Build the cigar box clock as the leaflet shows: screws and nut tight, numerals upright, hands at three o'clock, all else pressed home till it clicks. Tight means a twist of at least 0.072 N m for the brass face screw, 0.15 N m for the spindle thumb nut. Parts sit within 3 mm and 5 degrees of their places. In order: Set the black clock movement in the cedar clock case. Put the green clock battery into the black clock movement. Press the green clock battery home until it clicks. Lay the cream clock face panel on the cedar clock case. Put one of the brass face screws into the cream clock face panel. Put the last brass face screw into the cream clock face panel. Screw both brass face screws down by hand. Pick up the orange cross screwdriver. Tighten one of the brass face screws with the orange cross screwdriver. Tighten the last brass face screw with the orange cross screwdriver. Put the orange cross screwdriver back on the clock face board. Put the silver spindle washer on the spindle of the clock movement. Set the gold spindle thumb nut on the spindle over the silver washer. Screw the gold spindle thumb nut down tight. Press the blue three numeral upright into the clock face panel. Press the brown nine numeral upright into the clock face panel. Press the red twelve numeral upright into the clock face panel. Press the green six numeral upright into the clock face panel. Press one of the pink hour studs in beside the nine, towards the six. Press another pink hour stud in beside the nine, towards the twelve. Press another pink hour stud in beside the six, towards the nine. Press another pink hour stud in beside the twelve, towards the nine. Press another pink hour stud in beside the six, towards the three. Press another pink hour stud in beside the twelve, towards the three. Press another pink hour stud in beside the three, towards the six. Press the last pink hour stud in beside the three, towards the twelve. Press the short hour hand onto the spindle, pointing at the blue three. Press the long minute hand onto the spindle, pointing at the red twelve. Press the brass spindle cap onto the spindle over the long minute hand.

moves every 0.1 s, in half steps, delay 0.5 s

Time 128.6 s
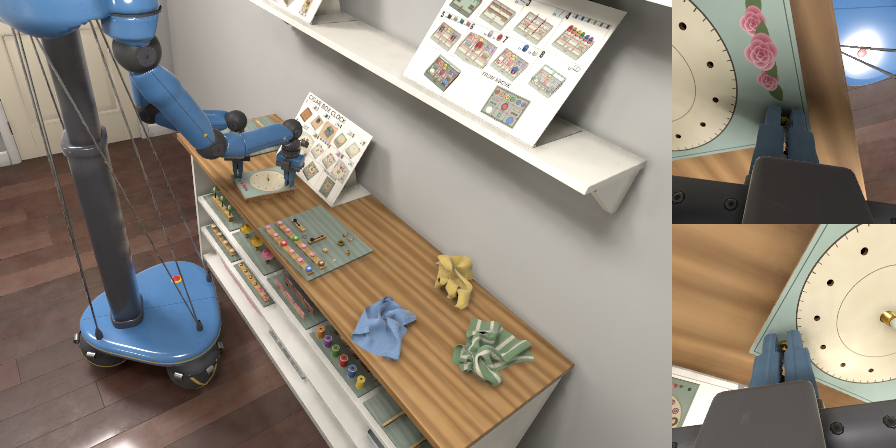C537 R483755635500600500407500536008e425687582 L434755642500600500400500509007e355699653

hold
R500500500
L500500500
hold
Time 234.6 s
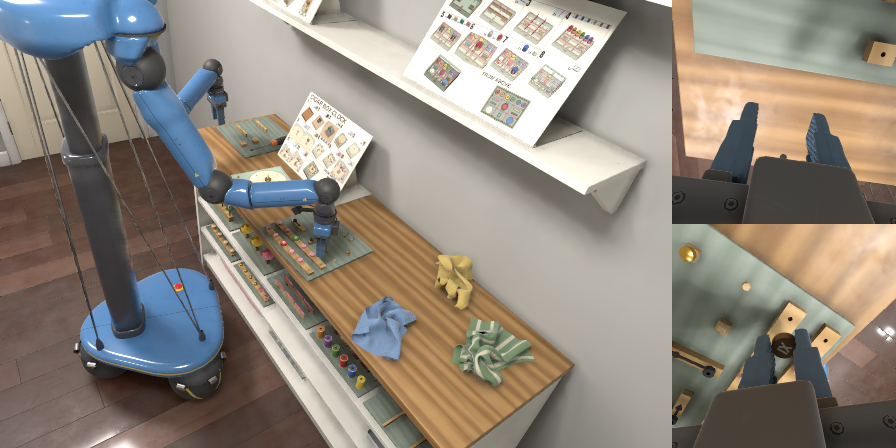C537 R515745537501600500487500401020e436697539 L400740723504600506556503417044e365706650

R451502595502502501500
R451500595502504501500
R451500593502504501500
R451500593500504500500
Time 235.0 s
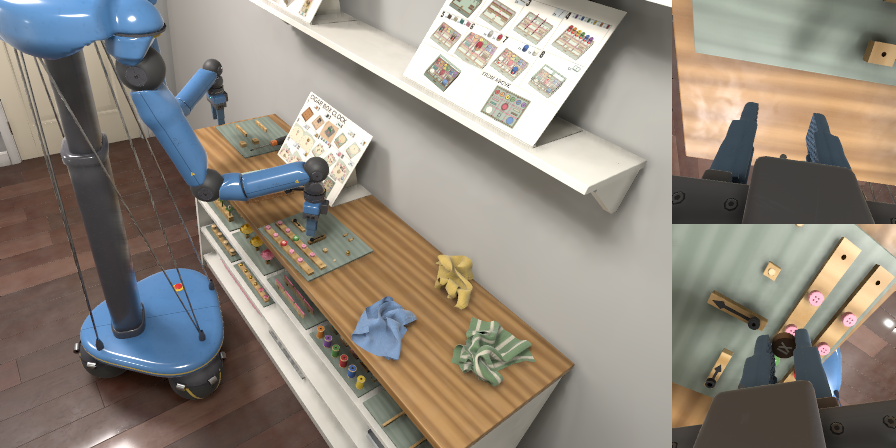C537 R505743557500600500484500401020e428700545 L400740723504600506556503417044e365706650

R453500594
R453500596501504503500
R451500595
R451500593502502501500
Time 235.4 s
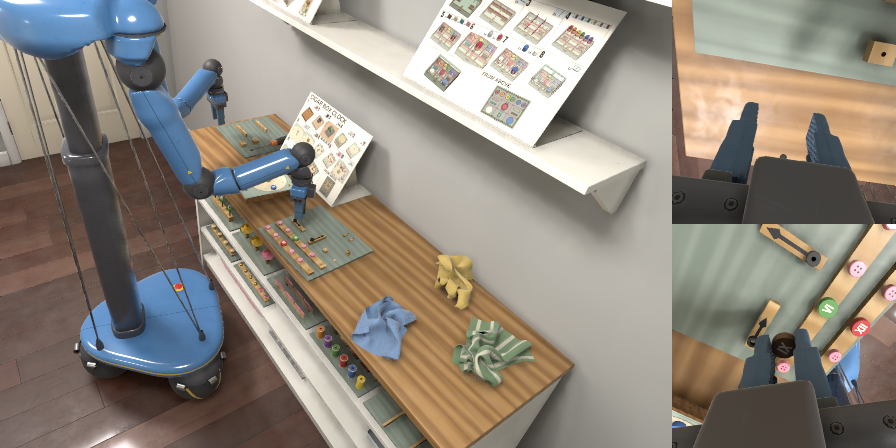C537 R494743578501600500481500402020e421702549 L400740723504600506556503417044e365706650

R453498594502504501500
R453498594502504501500
R453500594500504500500
R451500593
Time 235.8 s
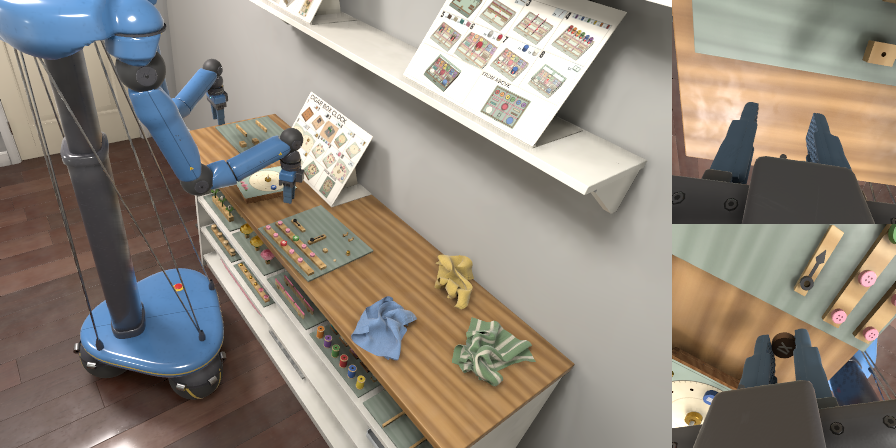C537 R483743599500600499479499402020e419702555 L400740723504600506556503417044e365706650

R451498593502502501500
R453500594502504501500
R453500594502504501500
R453506594502504501500
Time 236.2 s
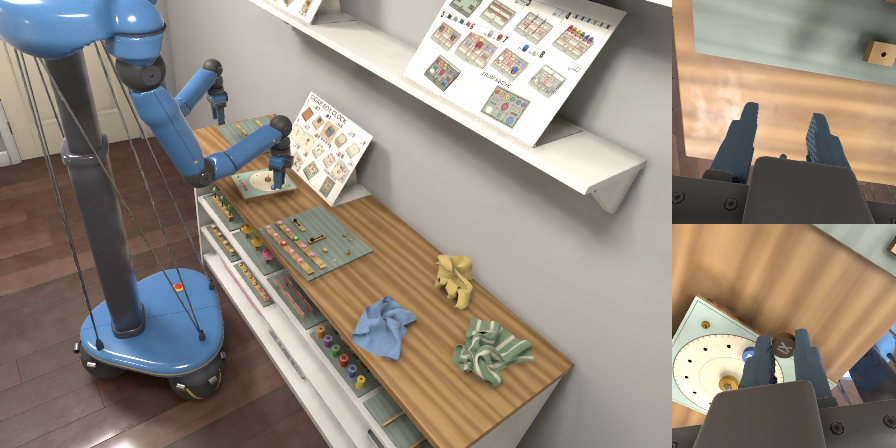C537 R471743623500600499476499403020e419700563 L400740723504600506556503417044e365706650

R457516584
R473536552500502500500
R489550517
R500536500
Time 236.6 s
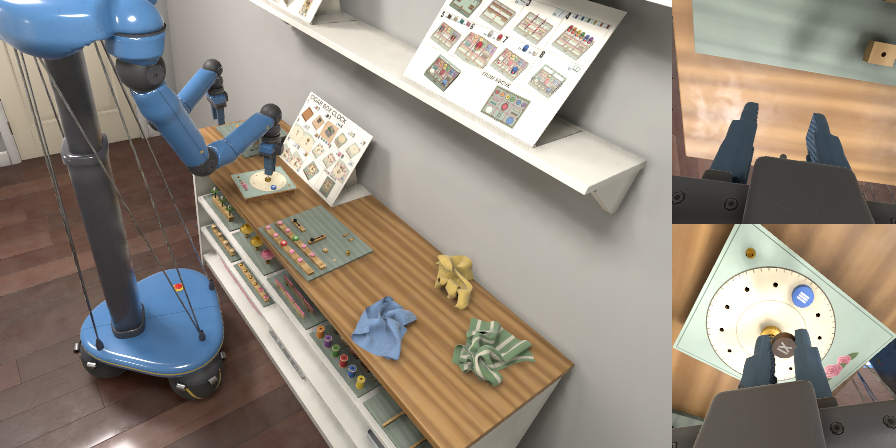C537 R462743641500600499473499404020e419696575 L400740723504600506556503417044e365706650

R501512496503500499500
hold
hold
R499508502
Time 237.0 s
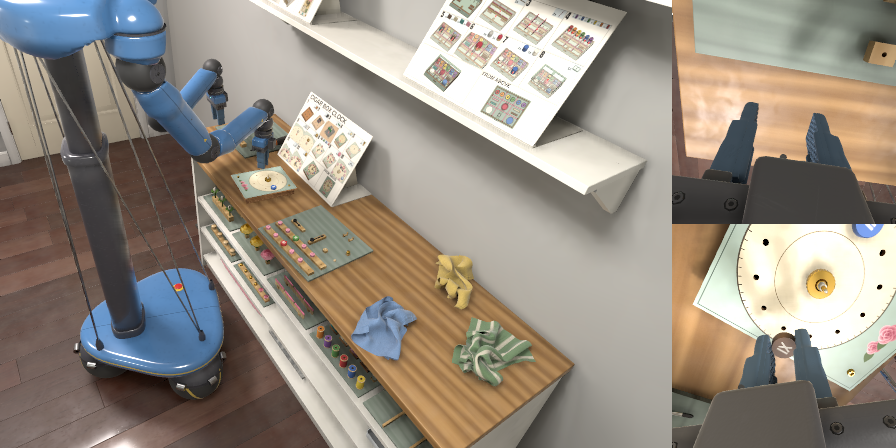C537 R455752653500600499472499404020e419692583 L399740723504600506556503417044e365706650

R499516502500502500500
R502518501
R502514501
R500510500
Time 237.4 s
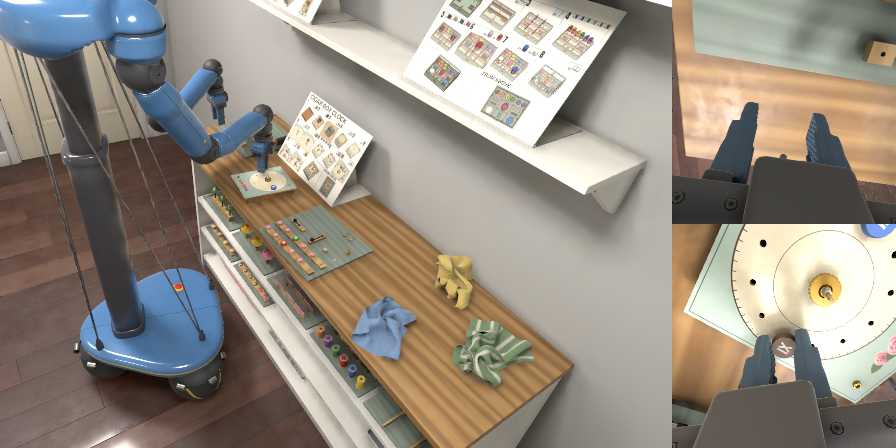C537 R455752653500600500472500404020e418692582 L400740723504600506556503417044e365706650

R500508500
R500500500
R500492500
hold
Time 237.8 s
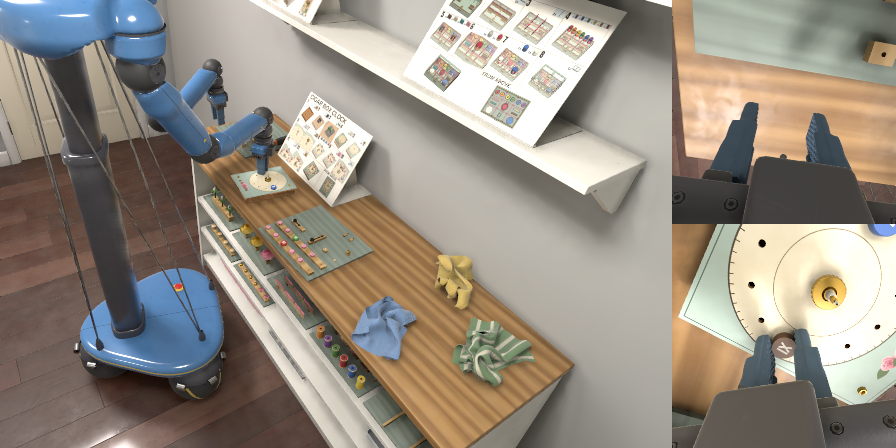C537 R456755653500600500471500404020e419692583 L399740723504600506556503417044e365705650

hold
hold
R498500499
R500504500500500500514
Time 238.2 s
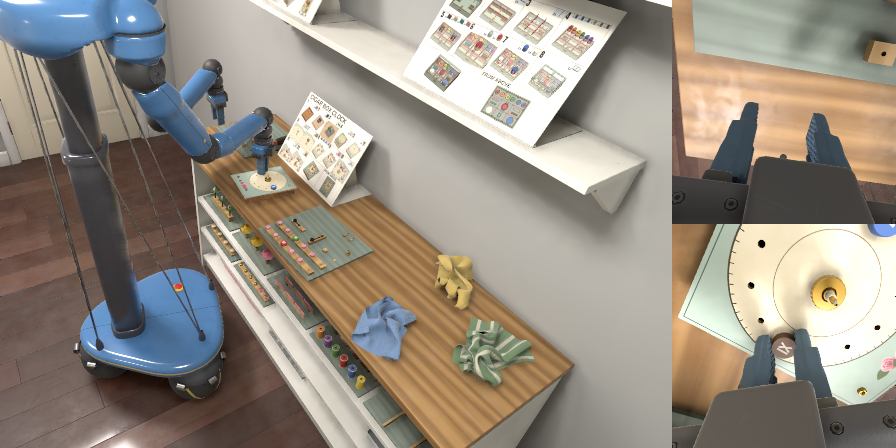C537 R456754653500600500471500404020e419692582 L400740723504600506556503417044e365706650

R500504500500500500508
hold
hold
hold
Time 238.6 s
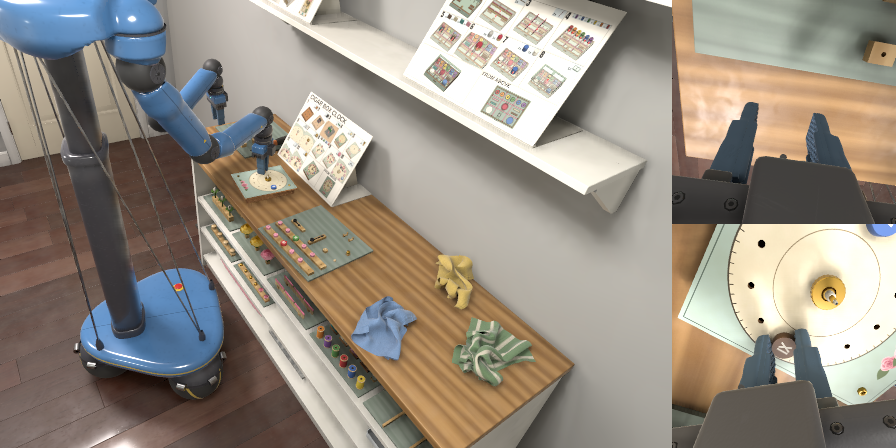C537 R455754653500600500471500404020e419692582 L399740723504600506556503417044e365706650

hold
hold
hold
hold
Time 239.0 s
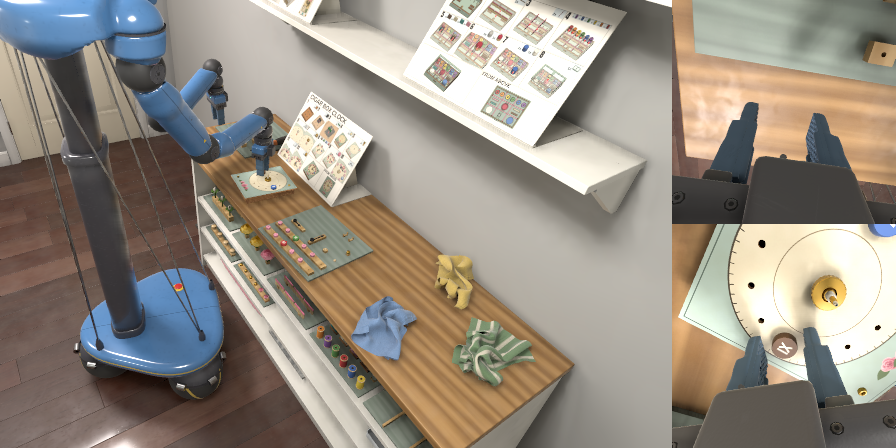C537 R455755653500600500471500404029e418692582 L400740723504600506556503417044e365705650

R500472500500498500500
R503448492500496500504
R512450462500492500500
R521466429499488502500
R527484408497488501500
R530496400498488499500
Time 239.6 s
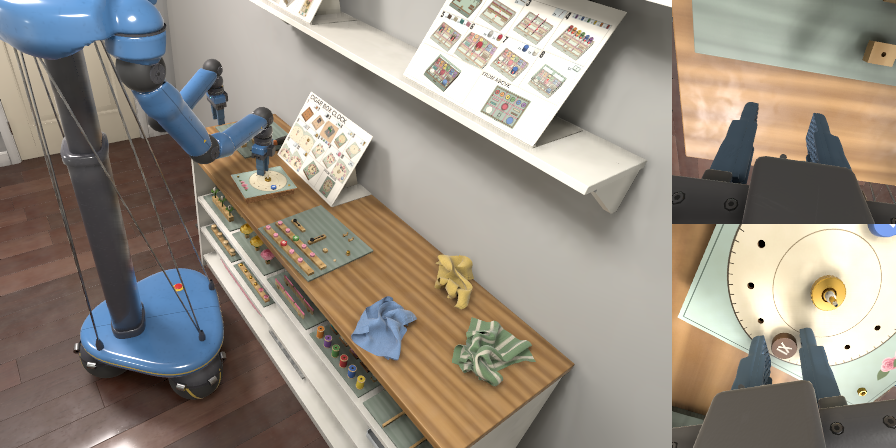C537 R455753653500600500471500404028e418692582 L400740723504600506556503417044e365706650

R530500400500490500500
R530502400500490500500
R530502400498488499500
R528500399497490501500
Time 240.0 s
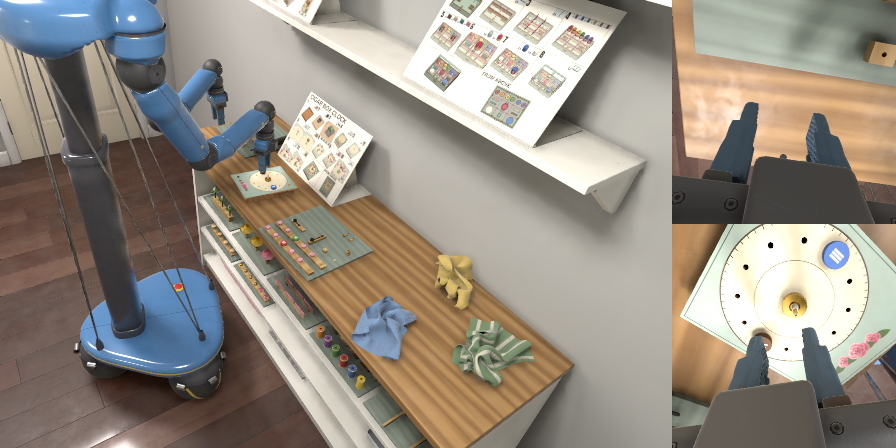C537 R460745640500600500479500402032e417697573 L400740723504600506556503417044e365706650

R530500400497490501500
R529502402498488499500
R529502402498490499500
R530500400498490499500
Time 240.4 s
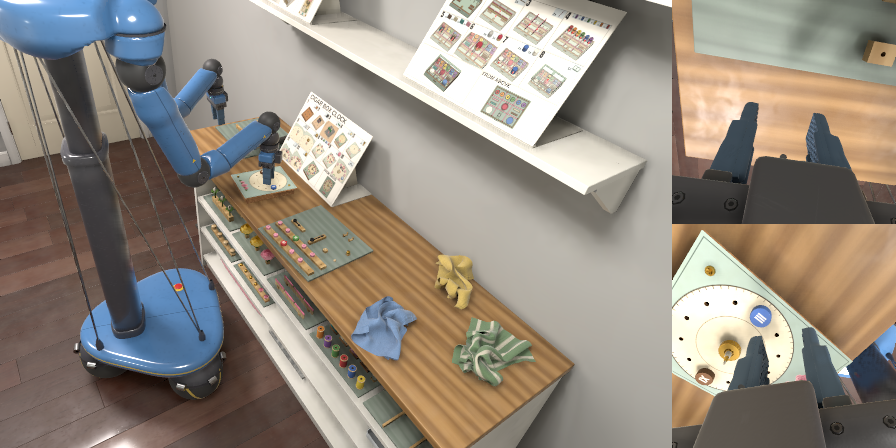C537 R467745615500600501488501401032e414702559 L400740723504600506556503417044e365706650

R530500400498488499500
R529500402498490499500
R529500402498490499500
R530502400500488500500
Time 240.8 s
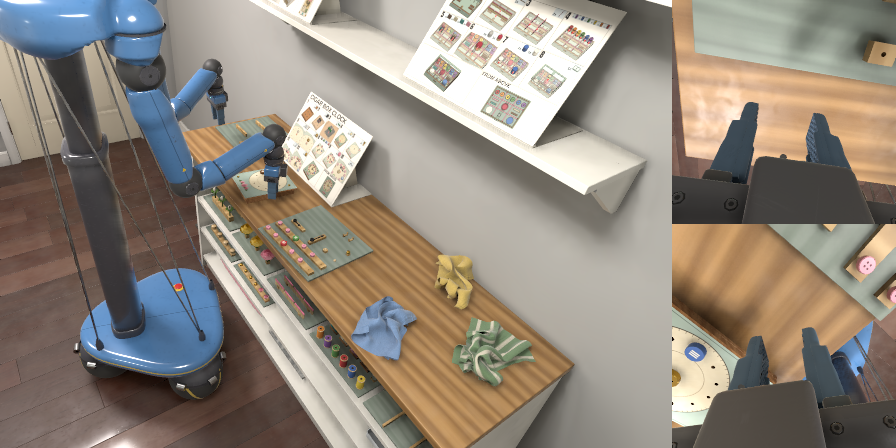C537 R473745596500600500495500400032e411704550 L400740723504600506556503417044e365706650

R531504403500488500500
R530510406498490499500
R521526431498490499500
R512540462498492499500
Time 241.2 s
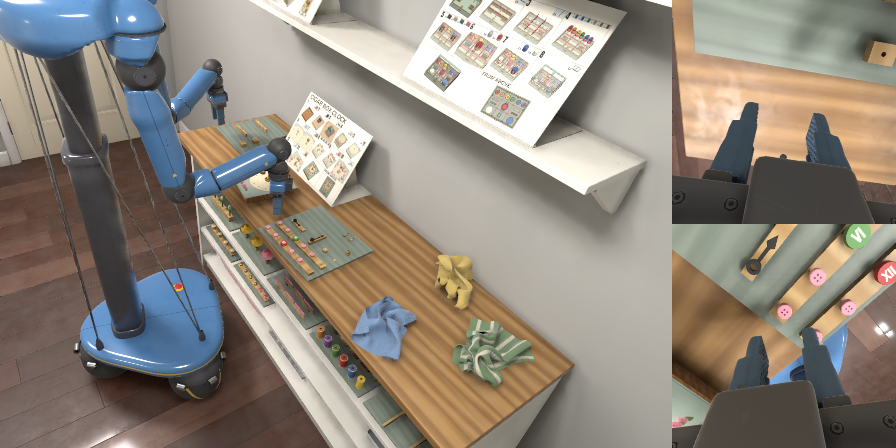C537 R479745575500600500504500400032e408705544 L400740723504600506556503417044e365706650

R504530484
hold
R500500500
hold
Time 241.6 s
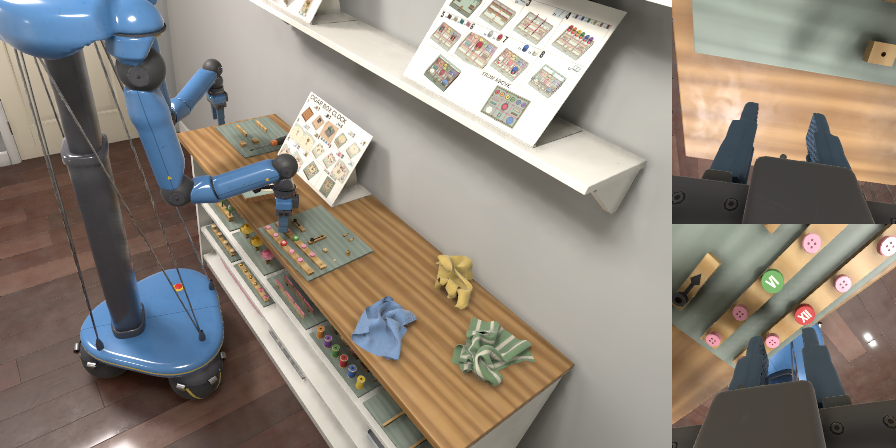C537 R485749555500600501513501401032e408705541 L400740723504600506556503417044e365705650

R501502498
R501516498500498500500
R501528498
R501530498498498499500
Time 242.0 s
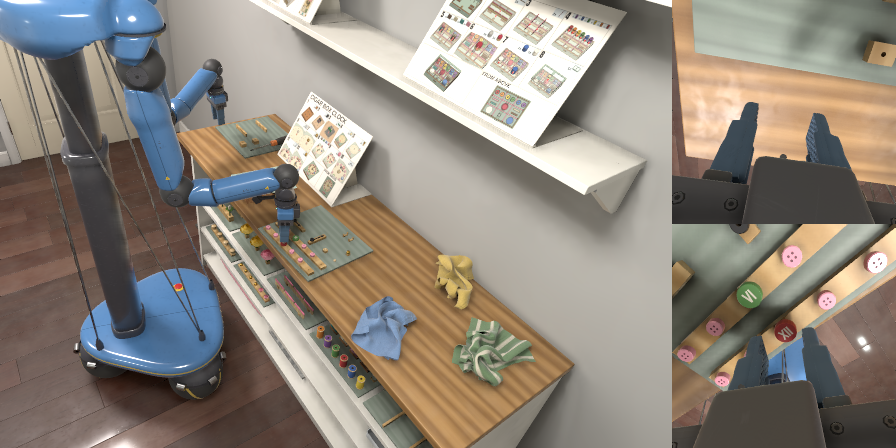C537 R486751554500600500514500401032e408705541 L400740723504600506556503417044e365705650

R500522500
R500512500
hold
hold
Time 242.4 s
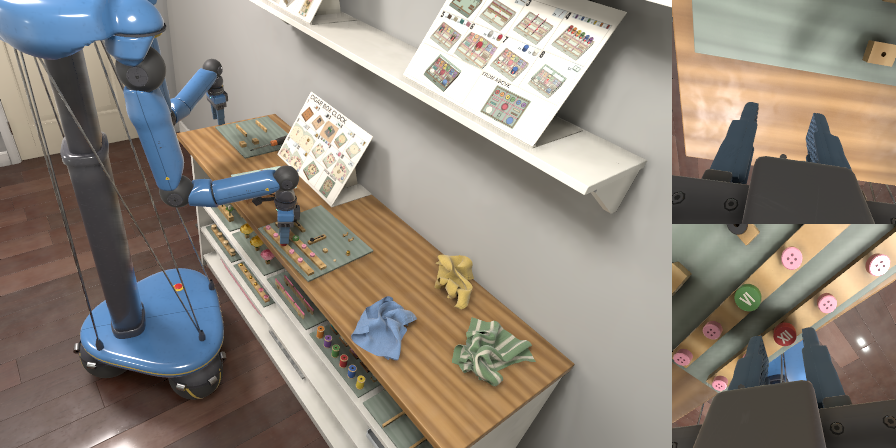C537 R486756553500600500515500401032e408705541 L400740723504600506556503417044e365706650

R500498500500500500468
hold
hold
hold
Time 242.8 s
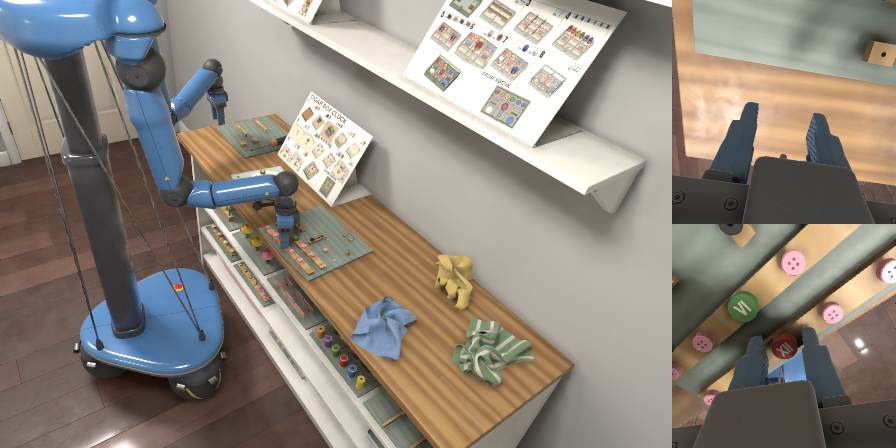C537 R486758553500600499515499401032e407705541 L400740723504600506556503417044e365706650

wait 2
R500496500
R500476500
R498456506500502500500
R495458538500504500500
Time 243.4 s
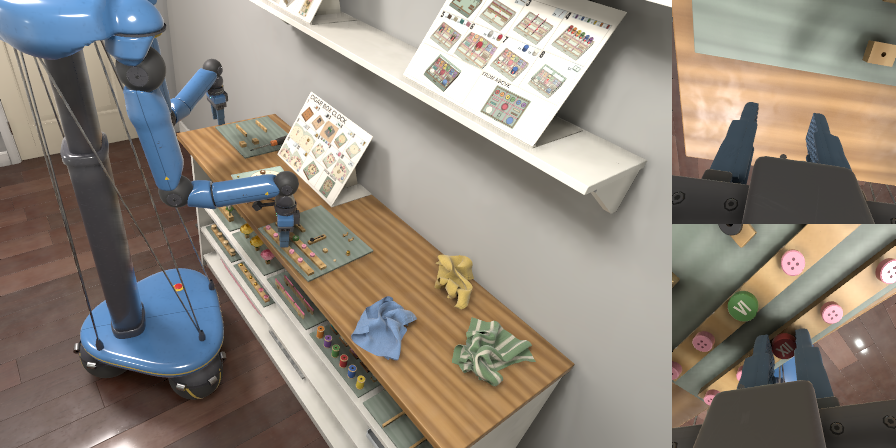C537 R486758553500600499515499401021e407705541 L400740723504600506556503417044e365706650

R492470576500506500500
R489484596502506501500
R487496602502504501500
R489500602502504501500
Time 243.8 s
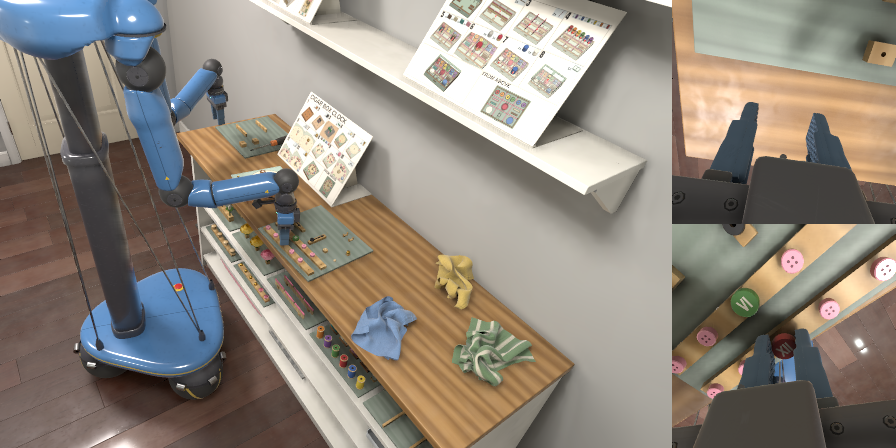C537 R486753554500600499515499401021e408705541 L400740723504600506556503417044e365705650

R489500602502506501500
R489500602502506501500
R487502602502506501500
R489500602502506501500
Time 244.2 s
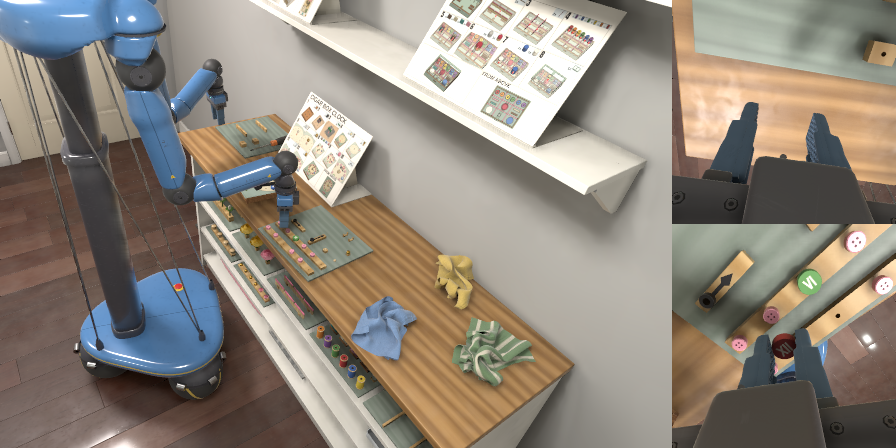C537 R483749576500600499511499401021e410705545 L400740723504600506556503417044e365706650

R489500602
R488500604502504501500
R489500602502506501500
R489500602501506498500
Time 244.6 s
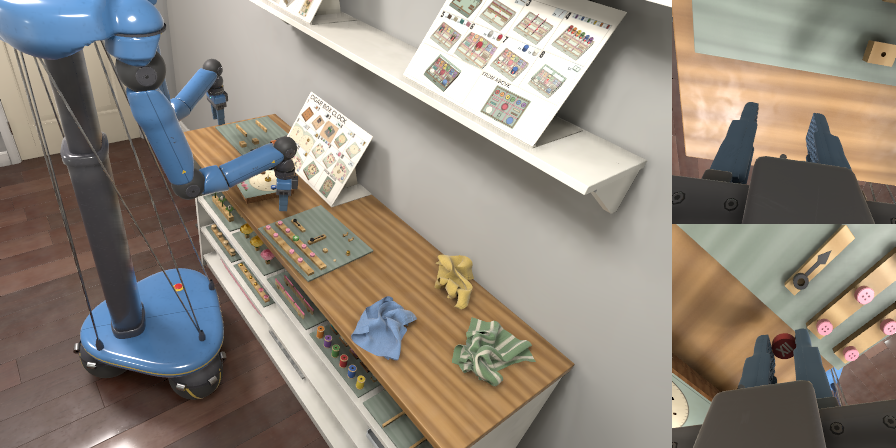C537 R481749598500600499506499400021e415703552 L400740723504600506556503417044e365706650

R487500602501506498500
R487498602502506501500
R488500598502504501500
R492510576502502501500
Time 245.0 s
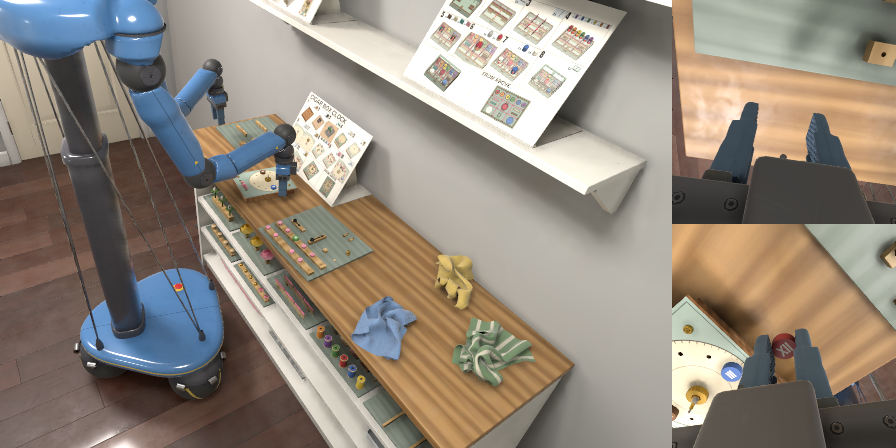C537 R478749621500600499502499400021e421699563 L400740723504600506556503417044e365706650

R495520549502502501500
R498514523
R500504506
hold
